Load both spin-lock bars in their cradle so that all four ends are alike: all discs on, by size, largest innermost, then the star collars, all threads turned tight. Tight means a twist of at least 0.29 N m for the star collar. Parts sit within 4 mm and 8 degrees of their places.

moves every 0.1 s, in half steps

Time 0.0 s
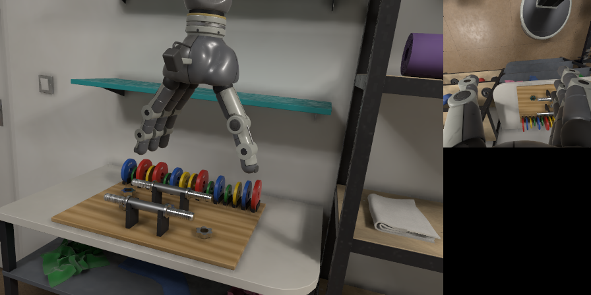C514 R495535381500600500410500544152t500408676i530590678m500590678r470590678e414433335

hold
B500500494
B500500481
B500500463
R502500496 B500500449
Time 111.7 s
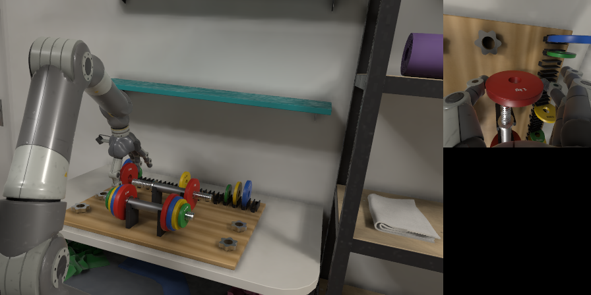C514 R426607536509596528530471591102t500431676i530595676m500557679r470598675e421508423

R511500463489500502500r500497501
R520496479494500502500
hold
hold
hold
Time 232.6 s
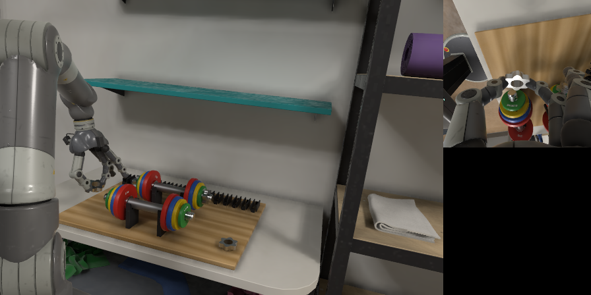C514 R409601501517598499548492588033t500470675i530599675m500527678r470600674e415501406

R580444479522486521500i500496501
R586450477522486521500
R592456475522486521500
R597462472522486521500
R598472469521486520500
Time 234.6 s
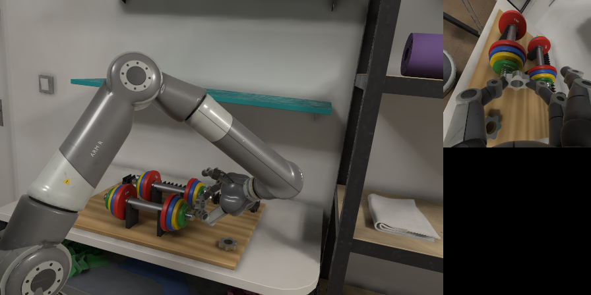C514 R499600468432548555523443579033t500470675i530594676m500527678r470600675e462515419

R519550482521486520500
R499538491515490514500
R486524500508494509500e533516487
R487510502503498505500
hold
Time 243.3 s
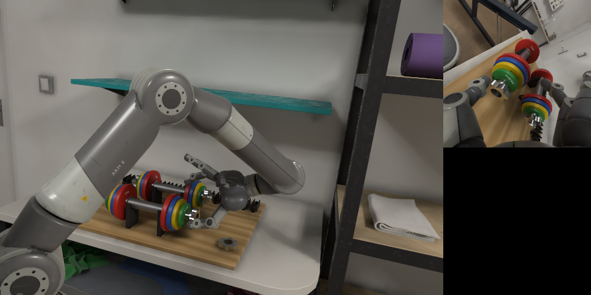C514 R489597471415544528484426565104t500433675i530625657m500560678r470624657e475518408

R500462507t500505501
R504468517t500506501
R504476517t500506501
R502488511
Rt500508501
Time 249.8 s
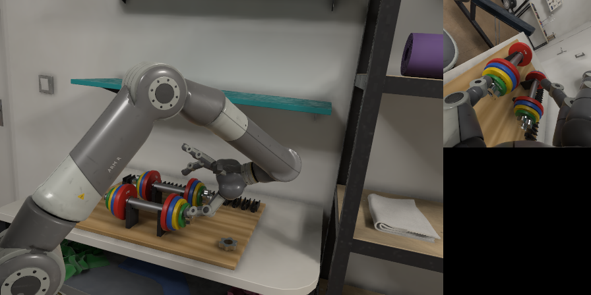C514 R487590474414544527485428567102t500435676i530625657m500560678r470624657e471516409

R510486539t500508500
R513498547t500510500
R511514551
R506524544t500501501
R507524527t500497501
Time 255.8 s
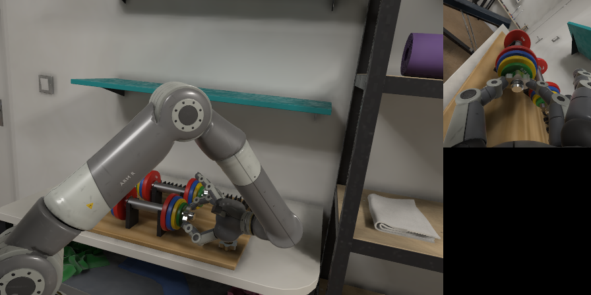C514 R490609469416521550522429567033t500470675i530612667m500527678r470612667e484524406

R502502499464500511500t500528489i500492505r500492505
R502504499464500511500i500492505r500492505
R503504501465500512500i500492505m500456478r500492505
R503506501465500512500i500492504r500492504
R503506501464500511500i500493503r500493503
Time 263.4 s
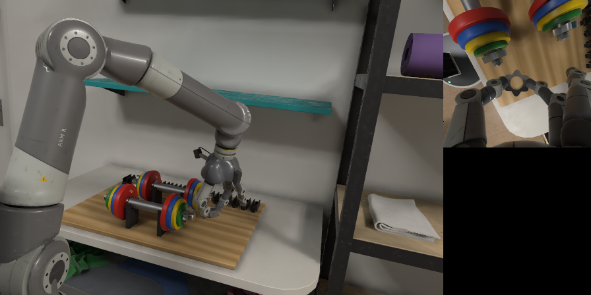C514 R503600472493598519566491574033t500470675i530603673m500526677r470604672e434502404

R421438544487496470500i500497501
R416442543487496470500t500530488i500497501r500497501
R412450541488496472500i500495502r500495502
R409460541488496472500
R404468540486498473500i500496502r500495502
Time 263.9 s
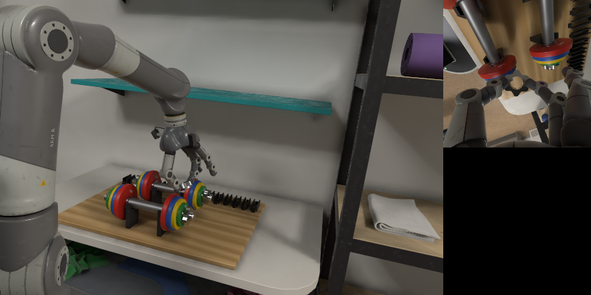C514 R479586483520598508560481578033t500470675i530596676m500526677r470598675e427498389

R401476539486498473500
R400486538488496472500
R396496533488496472500
R395502531487498475500
R395508531486498473500
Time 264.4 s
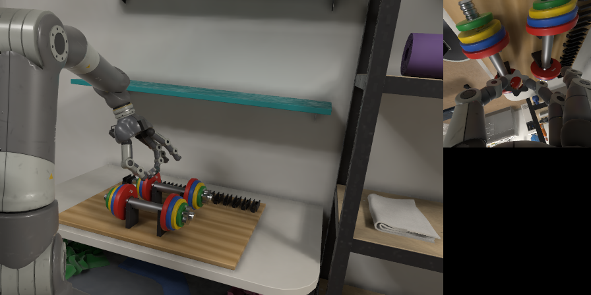C514 R451584492545589498553475581033t500470675i530595676m500526677r470595676e421499396

R396516528486496473500
R396524525487496470500
R399530519486498469500e427530570
R407538513486498469500
R416544509487496467500
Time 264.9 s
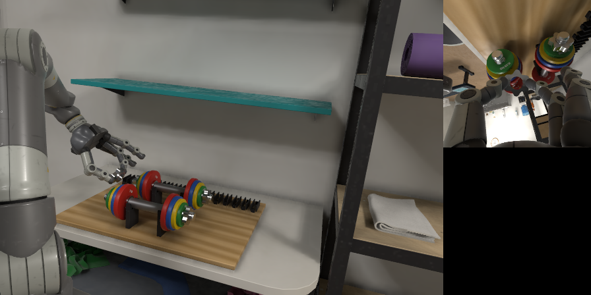C514 R424591497569571489543472586033t500470675i530595677m500526677r470595676e403506414

R432552503486496466500e413552557
R442556496485496467500e411558551
R451558492485496467500
R464554491486496469500
R486542487490498478500
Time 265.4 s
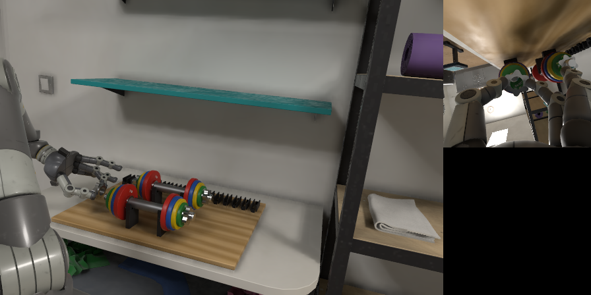C514 R411606496588545484531473591033t500470675i530595677m500526677r470595676e381522428

R508526487495500486500
R515510490498500494500
hold
hold
R509502499499500498500
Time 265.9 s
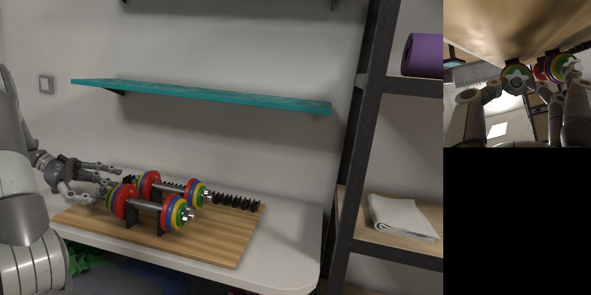C514 R413608494590540483530472591033t500470675i530595677m500526677r470595676e378524429

R515502497498502494500
R517502496
R514500495502500499500
R509500496514500495500
R504500495526500492500
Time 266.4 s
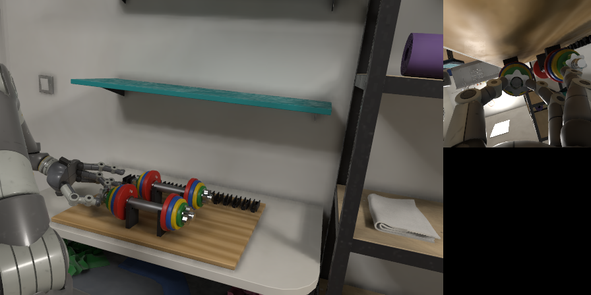C514 R415609494592537485529465589033t500470675i530595677m500526677r470595676e378524429

R504500495532500490500
R504500495532500490500
R504500495531502488500
R504500495532502490500
R504500495534500489500
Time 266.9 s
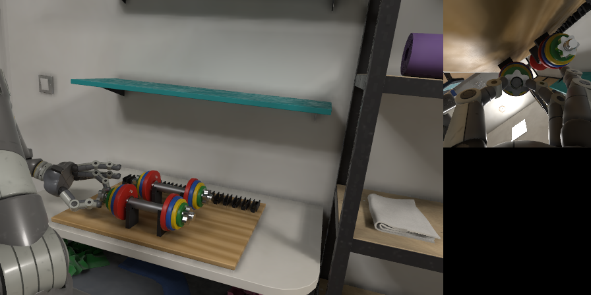C514 R416609493595532494525440576033t500470675i530595677m500526677r470595676e376523426

R504500495534500489500
R504500495532500490500
R505500497532500490500
R505500497534502489500
R504500495529502490500
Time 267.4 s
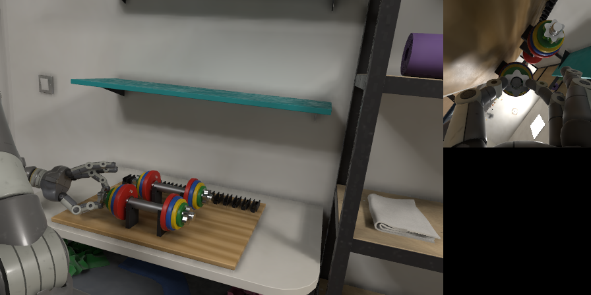C514 R416609493598521504516415551033t500470675i530595677m500526677r470595676e372525424

R501500497517500493500
R497500499
R496500501
R491500501
hold
R491500501
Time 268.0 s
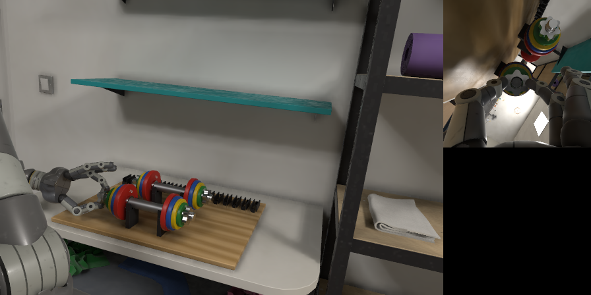C514 R415609493598519504515413547033t500470675i530595677m500526677r470595676e371526424

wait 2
R491500501503500501500t500516495m500476491
Rt500501500m500499500
Rt500499500m500501500
Rt500497500m500502500
Rt500497499m500502499
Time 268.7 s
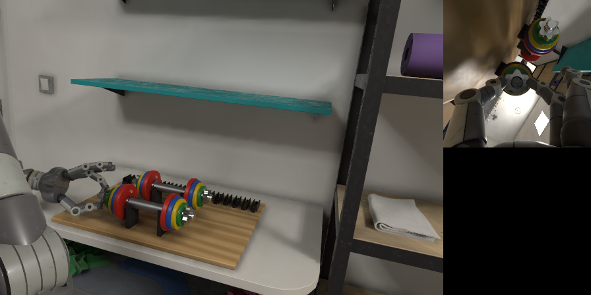C514 R414609493598519504515412546039t500467676i530595677m500529678r470595676e370526424

R500500500t500492500i500509496m500508500r500508496
Rt500484500i500517491m500518499r500516491
Rt500477501i500522486m500523500r500517490
Rt500476500i500518487m500523500r500516490
Rt500484500i500513490r500512492
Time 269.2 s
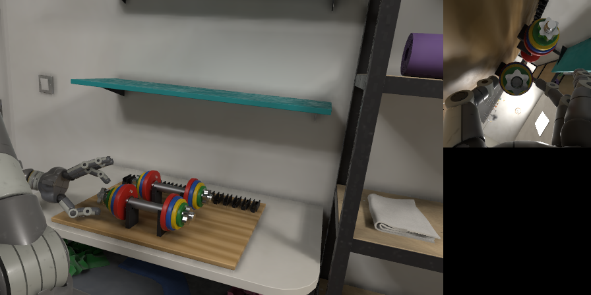C514 R414609493598519505515412546076t500450676i530613666m500549678r470611667e370526424

Ri500508494m500508500r500510492
Rr500507494
Ri500502498
hold
Ri500502498
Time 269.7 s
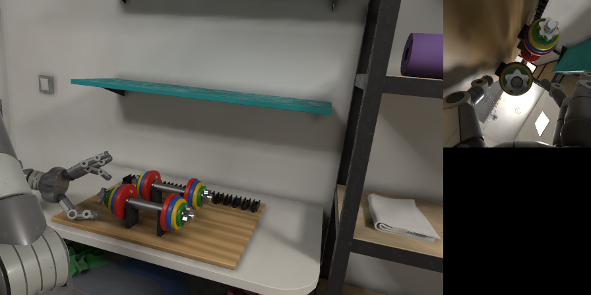C514 R414609493598519504515412546099t500438676i530623659m500560678r470624657e370526424

hold
R506500505498504504500
R515502519496512512500
R524502527494520516500
R526500531494520519500i500503497
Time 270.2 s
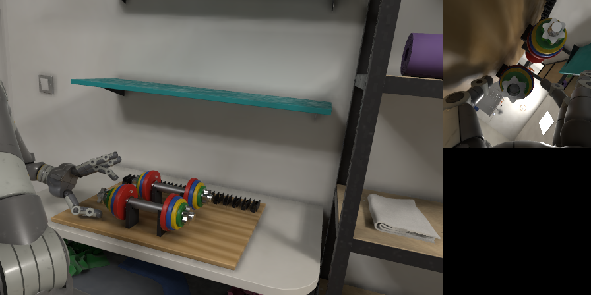C514 R418609498596528493528416547099t500438676i530622659m500560678r470624657e373527428

R527496532494520519500
R529492531494520519500
R530488530494520519500
R530482526495520518500
R523482516496514512500
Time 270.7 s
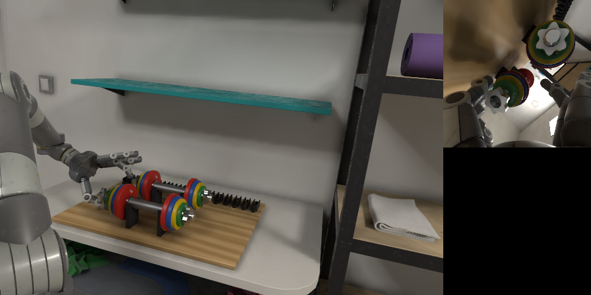C514 R425607505586543474550425544099t500438676i530622659m500560678r470624657e380529437

R508484502497506507500
R499484496
R499484498
R502482506
R505472514
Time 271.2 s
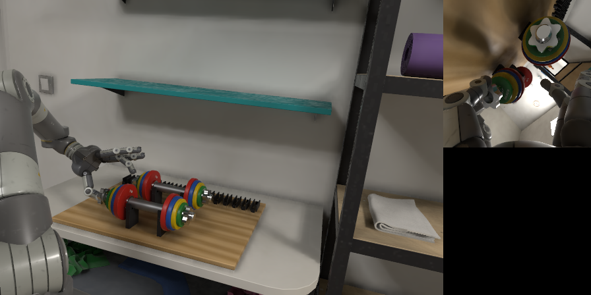C514 R426602506585544472552426543102t500434676i530622659m500560678r470624657e382528437

R506464513
R505460507t500504500
R501458494
R498458480t500505500
R496466469
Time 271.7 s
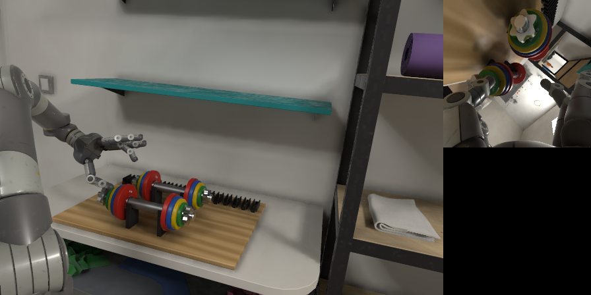C514 R427593507585545472552425541095t500442676i530622659m500560678r470624657e383526435

R493476468t500497500
R491484470t500497500
R489492464t500497500
R490502461t500496500
R491512465t500495500
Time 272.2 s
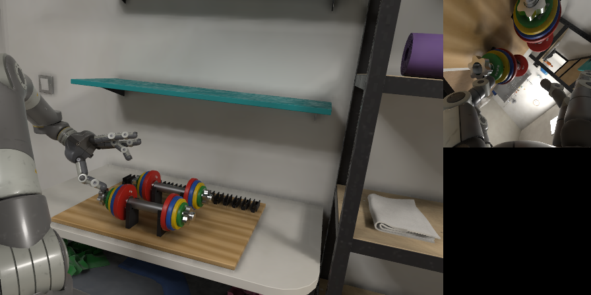C514 R424589497585544473552426543095t500442676i530622659m500560678r470624657e384520428

R492522471t500493500
R494530477
R495538486t500491500
R499542496t500491500
R503538505
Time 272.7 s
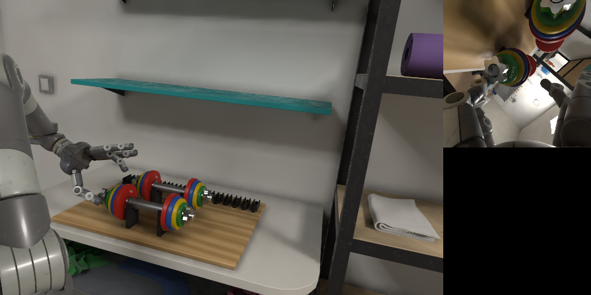C514 R423598492585544472552427544102t500435676i530622659m500560678r470624657e383520427

R506536513
R508530522t500499500
R510524529
R513514533t500502500
R515504536t500503500
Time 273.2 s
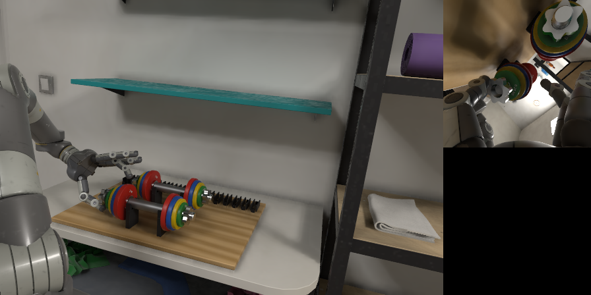C514 R425605498585544472552427544105t500432676i530622659m500560678r470624657e382525433

R515492536t500504500
R513484533t500504500
R511476526t500506500
R508468519
R506462508t500507500
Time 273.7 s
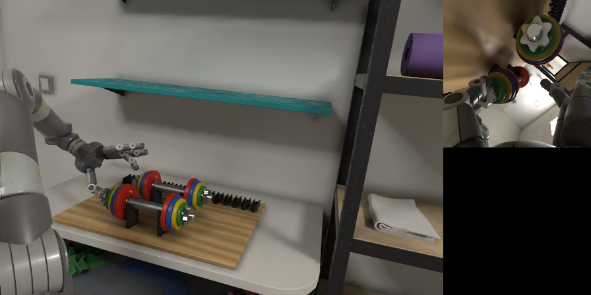C514 R428599507585544472552426543103t500434676i530622659m500560678r470624657e382528437

R503460498t500507500
R499458484t500507500
R495462472t500504500
R495476479t500499500
R497492492t500497500
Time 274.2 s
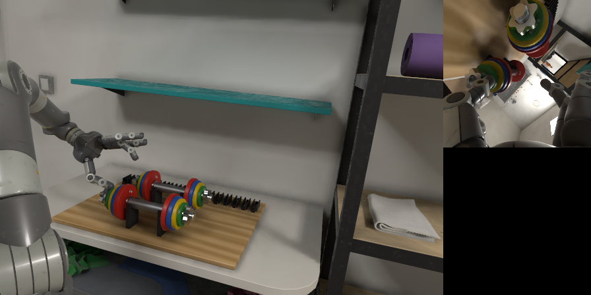C514 R428591504585544473552426543096t500441676i530622659m500560678r470624657e384524433

R499498498t500496500
Rt500496500
Rt500495500
hold
R498496489t500495500
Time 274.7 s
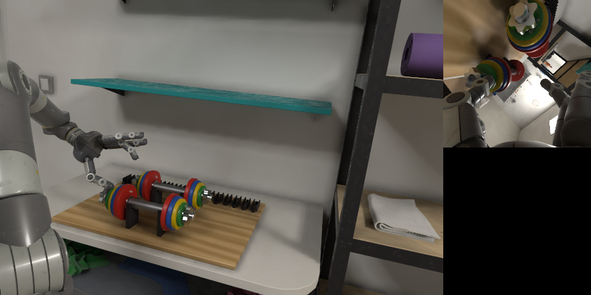C514 R428590504585544472552426544097t500440676i530622659m500560678r470624657e383524433

R493492476t500494500
R491492465
R488500462t500493500
R488510465
R489520466t500492500
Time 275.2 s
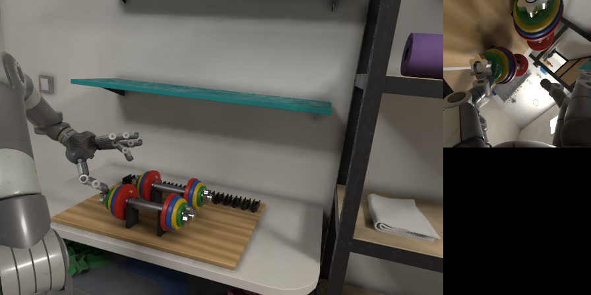C514 R425590495585544473552427544097t500440676i530622659m500560678r470624657e384519427

R492530471t500490500
R496538481t500490499
R498542494
R501540502t500495499
R504536509t500498500
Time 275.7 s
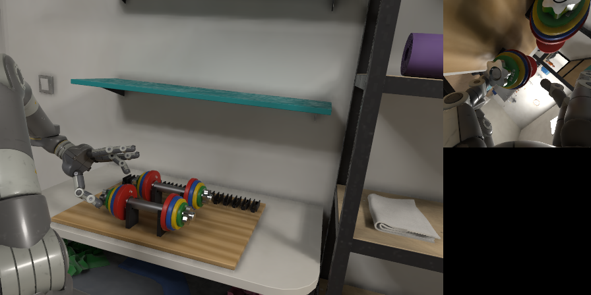C514 R424599492585544472552427544105t500432676i530622659m500560678r470624657e383520427

R508532519t500500499
R511524526t500502500
R512516531t500503500
R514508534t500504500
R514498534t500505501
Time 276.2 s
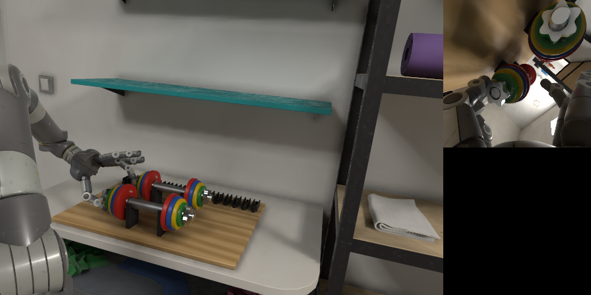C514 R427605499585544472552427544105t500432675i530622659m500560678r470624657e382525434

R513488533t500506501
R512478528t500506501
R510470522t500507501
R507464514
R504460502t500507500
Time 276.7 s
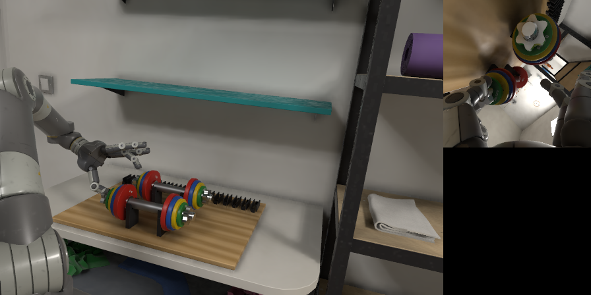C514 R430598508585544472552426542101t500436676i530622659m500560678r470624657e383527437

R499458488
R497460475
R495468472t500499500
R492480471t500497500
R489488466t500496500
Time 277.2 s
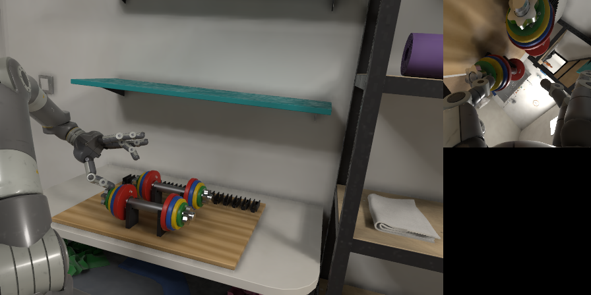C514 R429589501585544473552426543096t500441676i530622659m500560678r470624657e384522431

R489494464t500495500
R489506464
R489516466t500494500
R491526470t500492500
R495534479t500492499
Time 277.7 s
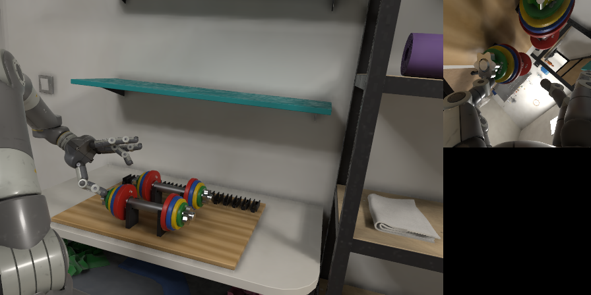C514 R426592492585544472552427544096t500441676i530622659m500560678r470624657e385518425

R498540489t500491499e502504511
R501540502t500492499
R504538509
R507534517t500498500
R510528525
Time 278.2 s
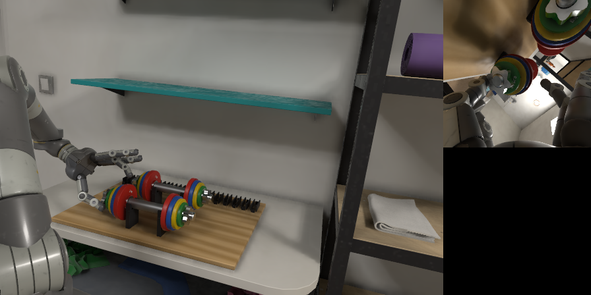C514 R427603494585544472552427544105t500432675i530622659m500560678r470624657e384521429

R513518530t500502500
R513510533t500503500
R514500534t500504501
R514490534t500504501
R512482531t500505501
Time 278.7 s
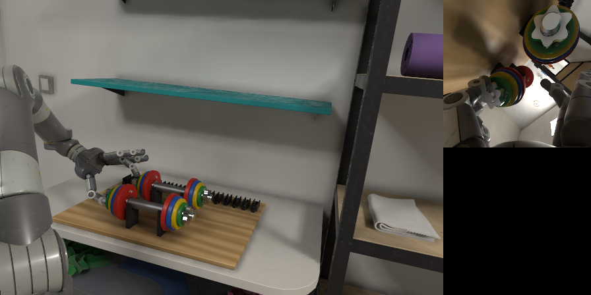C514 R430603503585544472552427544105t500432676i530622659m500560678r470624657e384526436

R510472525t500507501
R509466516
R506462505t500507500
R503458493t500508500
R498458480
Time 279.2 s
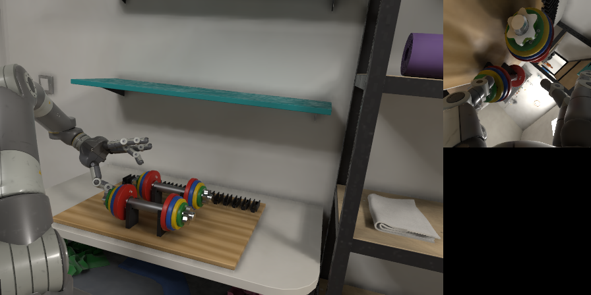C514 R431595507585544473552425541097t500440676i530622659m500560678r470624657e384525436

R497472478
R497490492t500498500
Rt500496500
R501500497t500495500
Rt500495500
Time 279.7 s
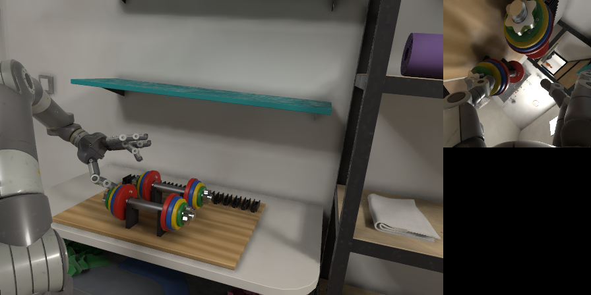C514 R431591504585544472552426543096t500441676i530622659m500560678r470624657e385523433

Rt500494500
hold
R498496489t500494499
R494488477t500493499
R490486468
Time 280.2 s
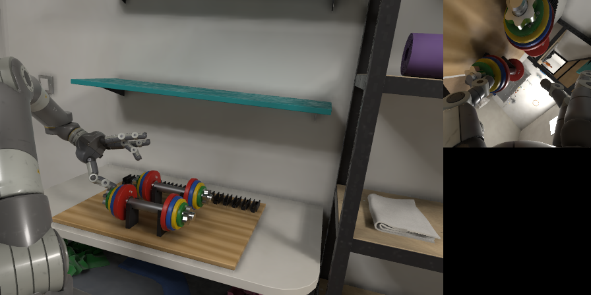C514 R431589502585544473552426543098t500439676i530622659m500560678r470624657e385521431

R488492462
R488504462t500493499
R489514464t500493499
R490526468
R493532476t500491500
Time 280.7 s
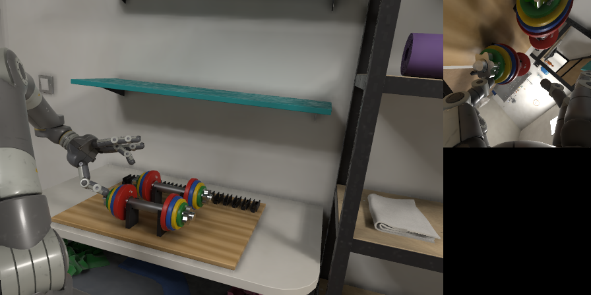C514 R428592492585544472552427544097t500440675i530622659m500560678r470624657e386517425

R497538485t500490500
R499542496
R502540503t500496500
R506534513t500499500
R509530523t500501500
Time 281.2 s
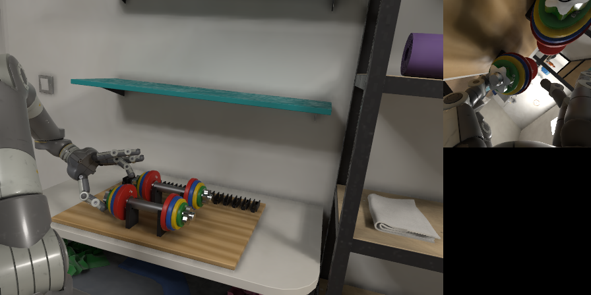C514 R428602493585544472552427544106t500431676i530622659m500560678r470624657e385520428

R510524529t500503500
R513514533t500504500
R512502535t500504500
R514494534t500505500
R513484533t500506500
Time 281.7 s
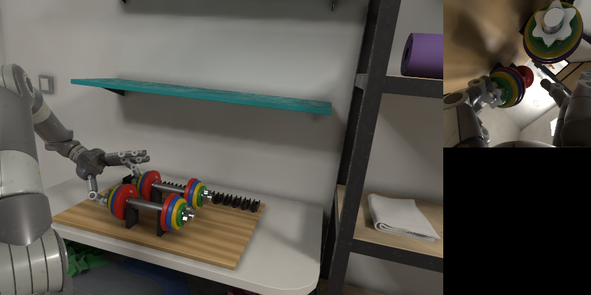C514 R431604501585544472552427544104t500433675i530622659m500560678r470624657e384525435

R511474526t500506501
R510466518t500506501
R507462507t500507501
R503460498
R499458484t500507500
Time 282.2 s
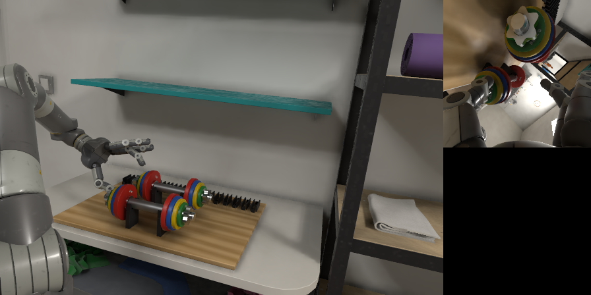C514 R433595506585544472552426542098t500439676i530622659m500560678r470624657e385525435

R496464473t500503500
R493474473t500499500
R492482467t500496500
R492488471t500495500
R495496486t500495500
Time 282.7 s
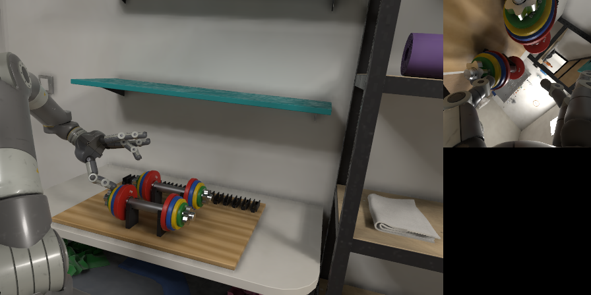C514 R431589499585544473552426543096t500441676i530622659m500560678r470624657e386519428

R500494500t500494500
R500484507t500493499
R496484505493496500500t500507500i500502498m500492500
R490496492481492501500t500513500m500488500
R485508481474488501500t500513500m500488500
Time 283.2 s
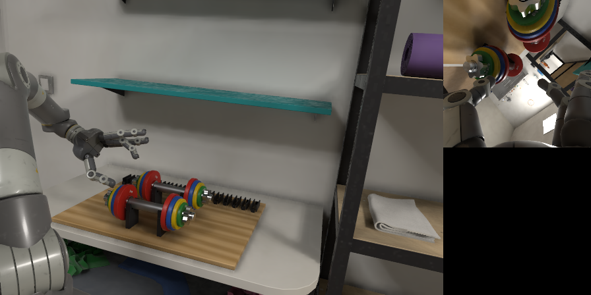C514 R430586499586543472551430550088t500443676i530622660m500554678r470624657e385519428

R481518476471486500500i500503497m500489500
R481524476471486500500t500504500m500495500
R482530478471486500500t500503500m500495500
R482536481471486503500t500504500
R483540482471486503500t500505500
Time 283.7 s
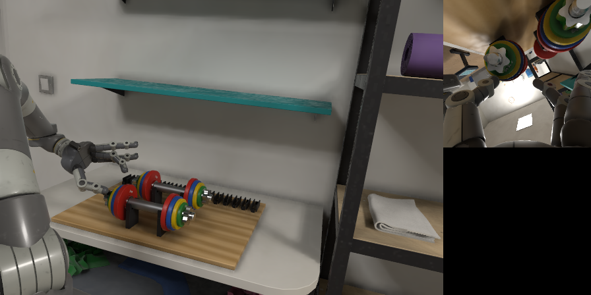C514 R425594493589536473543448574069t500451676i530621660m500543678r470624657e382521427

R486546487472486502500t500503500i500503497m500496500
R487548492472486502500t500508499i500501499m500487498r500495504
R491546497471486503500t500502500i500505496m500501500r500501500
R493546500472486502500m500504500
R497536502480490502500i500504496
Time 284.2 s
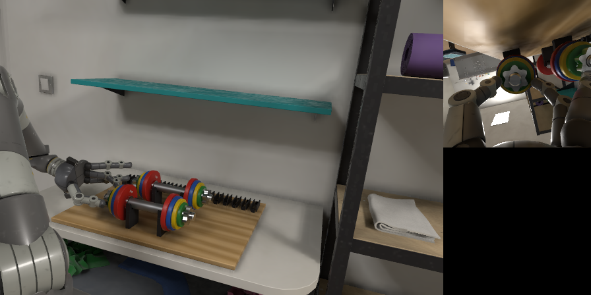C514 R422608491593530477531474592062t500456676i530624658m500541678r470624657e377526431

R498516501t500499500
R500502500498498501500
hold
hold
R500498500492500503500t500509500m500492500
